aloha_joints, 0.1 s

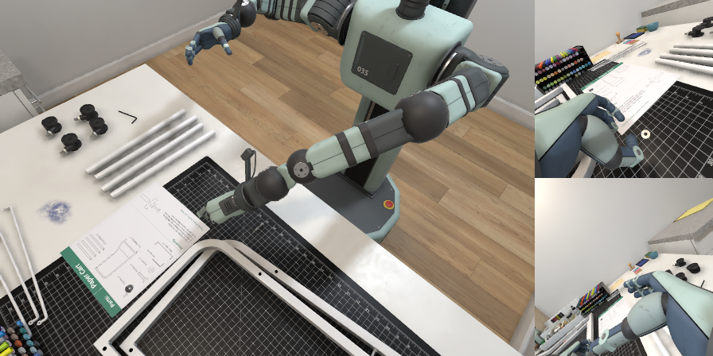R joints 142 118 62 142 35 17 3, 442 -306 260, 64 76 -7, 76 -65 -5, 81, tips 13 -10 103, 18 89 104, 3 90 105, -11 90 102. L joints 108 0 39 61 7 -13 -7, 653 -65 50, -11 -47 -88, -97 23 -1, 15, tips 14 -20 91, 14 -59 91, 5 -36 63, -9 -34 55. Torso joints 586. Camera 857 284 724, -43 -39 -81, -70 72 3
[1.877, 0.005, 0.680, 1.063, 0.116, -0.235, -0.121, 0.18, 0.014, -0.020, 0.091, 0.014, -0.059, 0.091, 0.005, -0.036, 0.063, -0.009, -0.034, 0.055, 2.470, 2.065, 1.078, 2.487, 0.602, 0.294, 0.045, 1.00, 0.013, -0.010, 0.103, 0.018, 0.089, 0.104, 0.003, 0.090, 0.105, -0.011, 0.090, 0.102, 0.586]

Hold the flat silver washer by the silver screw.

[1.860, -0.003, 0.676, 1.045, 0.112, -0.236, -0.123, 0.18, 0.014, -0.020, 0.091, 0.014, -0.059, 0.091, 0.005, -0.037, 0.062, -0.009, -0.034, 0.056, 2.470, 2.065, 1.077, 2.486, 0.601, 0.293, 0.044, 1.00, 0.013, -0.010, 0.103, 0.018, 0.089, 0.104, 0.003, 0.090, 0.105, -0.011, 0.090, 0.102, 0.586]
